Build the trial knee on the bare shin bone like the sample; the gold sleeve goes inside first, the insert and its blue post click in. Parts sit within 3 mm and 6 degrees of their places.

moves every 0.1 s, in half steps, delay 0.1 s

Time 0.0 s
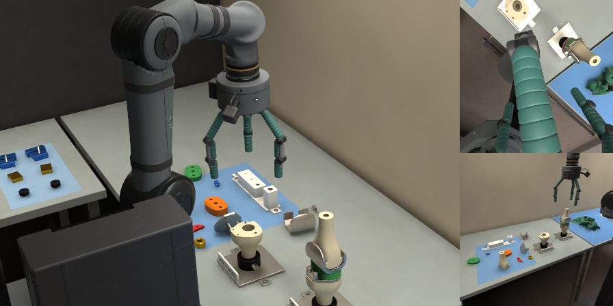C528 R501688581500600501590499544128e464602536

hold
B500500497
B502500490
B503500481
B505500471
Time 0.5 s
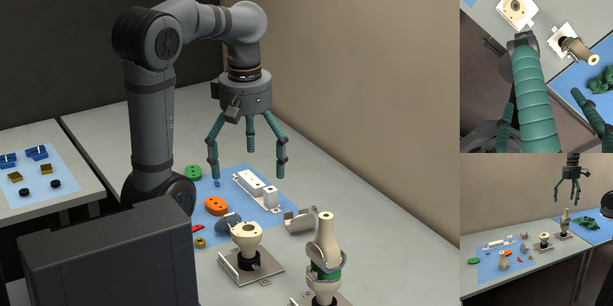C528 R502687580500600501591499542128e464602536

B506500461
B508500452
B509501445
B510502438
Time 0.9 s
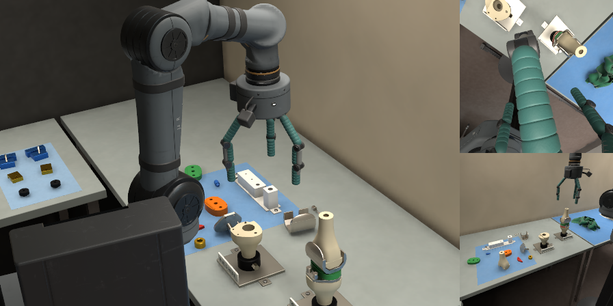C528 R512687575500600501595500531128e468602536

B511502432
B513502427
B513503423
B513505420
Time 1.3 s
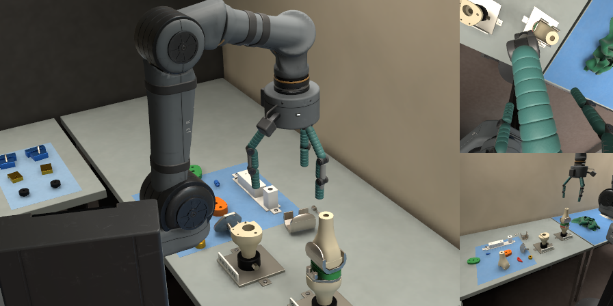C528 R524687563500600501599500510128e474602534

B513506419
B513506420
B513507421
B512508422
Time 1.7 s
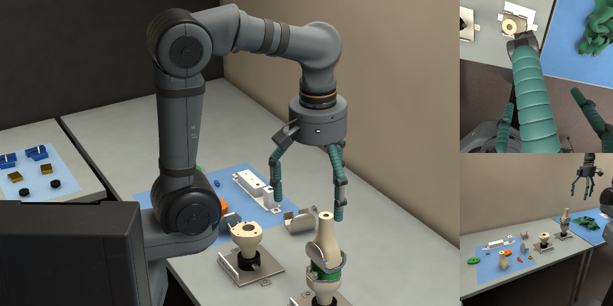C528 R534687545500600501599500486128e478602529

B511508426
B509507431
B508507437
B506507443
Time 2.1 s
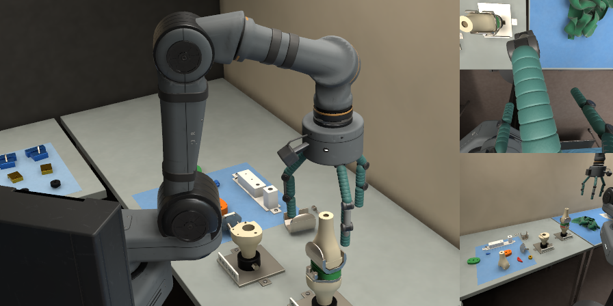C528 R537687530501600501594500467128e480602524

B505506451
B504505460
B503504469
B503503478
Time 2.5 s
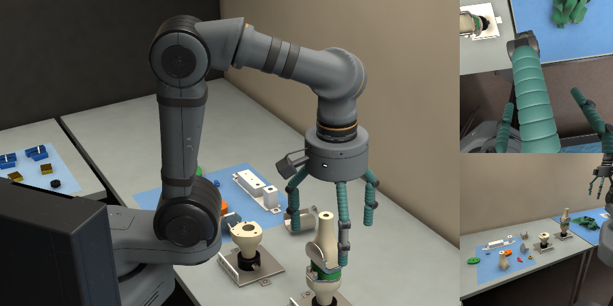C528 R537688516501600501588500452128e479602520

B501502488
hold
hold
hold
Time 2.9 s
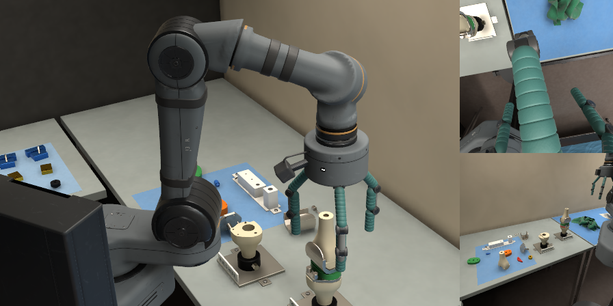C528 R537687513501600500586500449128e479602519

hold
hold
hold
hold
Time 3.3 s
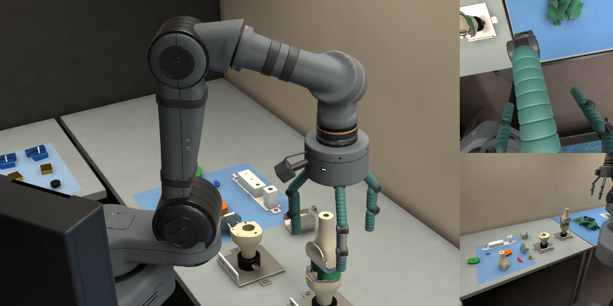C528 R537688513501600500586499450128e479602519

hold
R490494522500492500460
R477490546500484500460
R464494571500476500460
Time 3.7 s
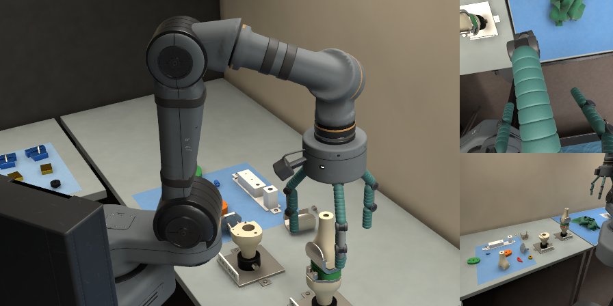C528 R535687516501600501588500453126e478602519

R455502587500472500460
R452508594498468500460
R452510596500468502460
R452514596500468502460
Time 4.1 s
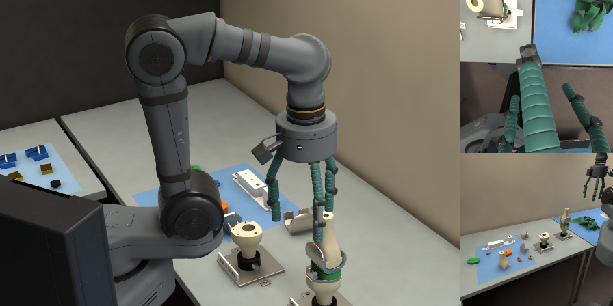C528 R526687534501600499596498473094e469603524

R452516594500468502460
R450518596500466502460
R450520596502466502500e499502506
R452524594502468502500
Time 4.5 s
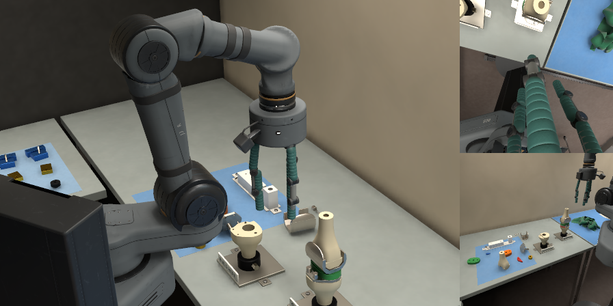C528 R516691552501600499600499494062e464604528

R452526592502468502500
R452528594502468502500
R452528596502468502500
R454532593502468502500
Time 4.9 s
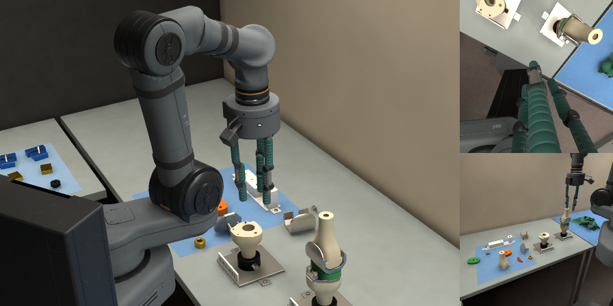C528 R504697575501600499598500522040e466603533

R455536591502470500500
R454538591502470500500
R455540591502470502500
R457544589502470502500
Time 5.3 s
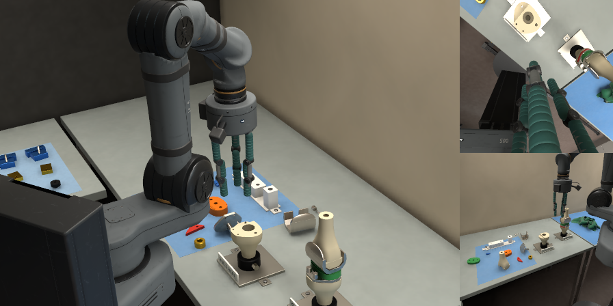C528 R493705594501600499590500544040e469602547

R459548586502470502500
R459552586502470502500
R460556582502472500500
R461562579502474500500
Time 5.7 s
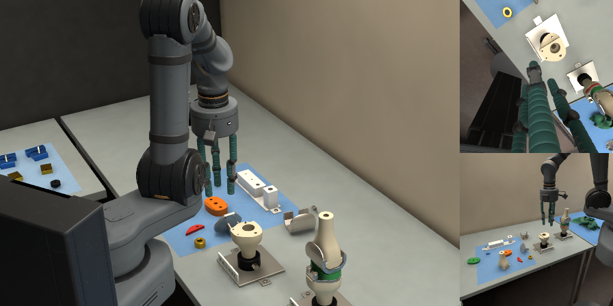C528 R484716613500600498578501563040e471604568

R463568577502474502500
R468576572504476501500
R471582565504478499500
R475588556502482500500
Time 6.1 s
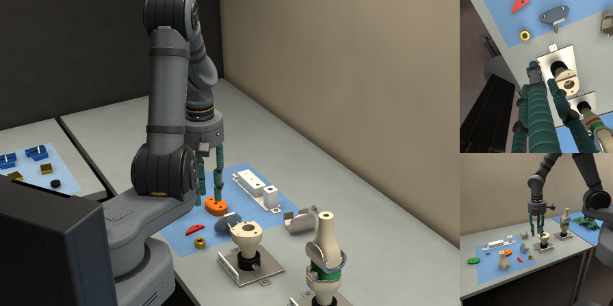C528 R475731628500600499565501576040e470611590

R479592547502486502500
R486592533504490501500
R494584522504492499500
R498566511
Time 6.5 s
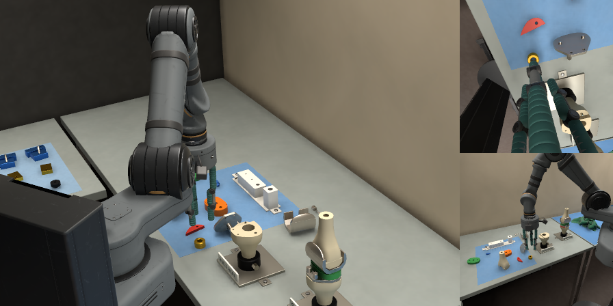C528 R470751637500600499557501582040e468623609

R501548504
R502524502502500502500
hold
R502500500
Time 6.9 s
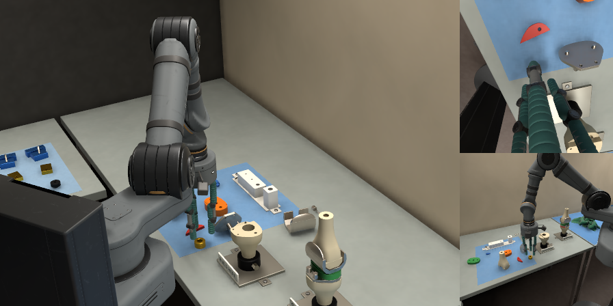C528 R470759638500600500556501583040e468631615

hold
R500504500
R498516500
R494528501
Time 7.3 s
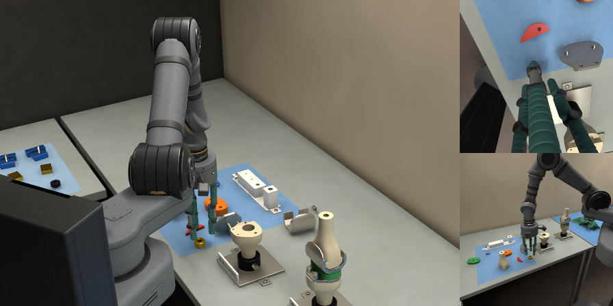C528 R470760638500600500556500583040e469631615

R494532501
R496526501
R500516500
hold
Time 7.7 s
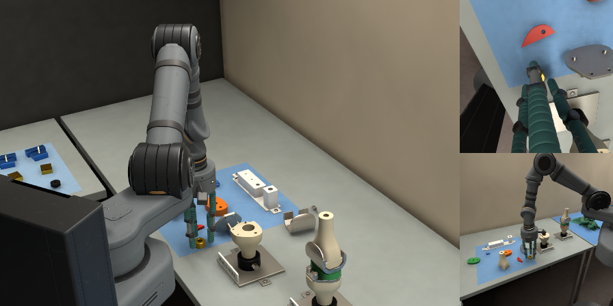C528 R469766638500600500556501583040e468636619

hold
R500498500500500498476
hold
hold
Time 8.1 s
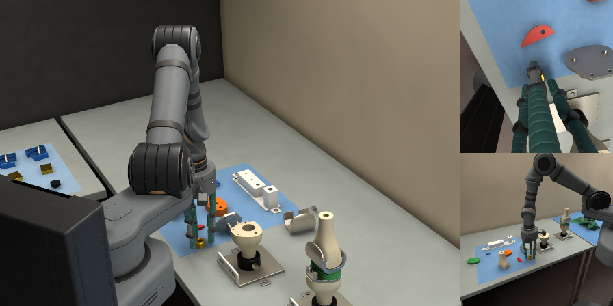C528 R469766638500600500556500583038e468637619

hold
hold
hold
hold
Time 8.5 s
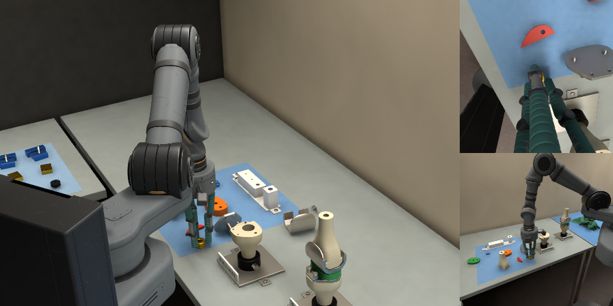C528 R469766638500600500556500583027e468637619

hold
hold
hold
R500478500
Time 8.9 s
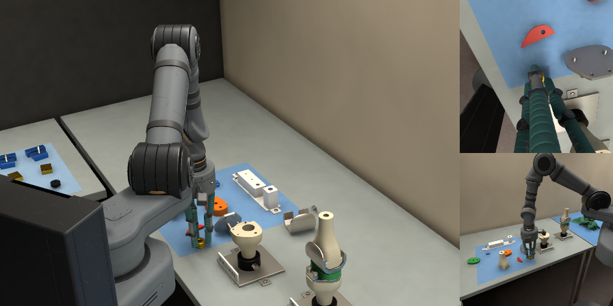C528 R469766638500600500556500583026e468637619

R502454500
R505430495500502500500
R512416489500506500500
R525412481498508500500
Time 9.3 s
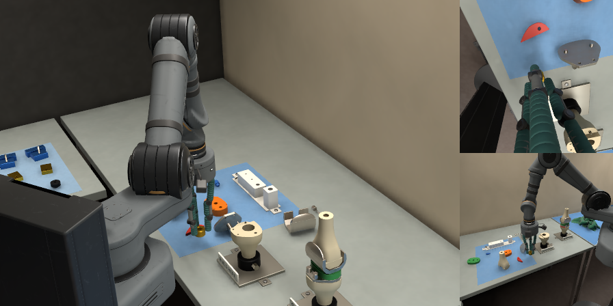C528 R470755638500600500557500582026e468629614

R537416472498512500500
R549426461498518500500
R559438451498520500500
R568454445498522500500
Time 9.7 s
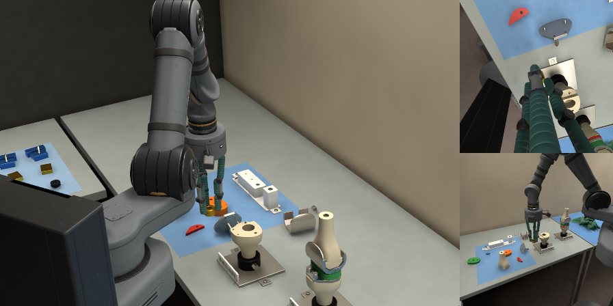C528 R479737631500600500565500576026e471617599

R574470442498524500500
R572488444498524500500
R563504450500522498500
R548516464500516498500
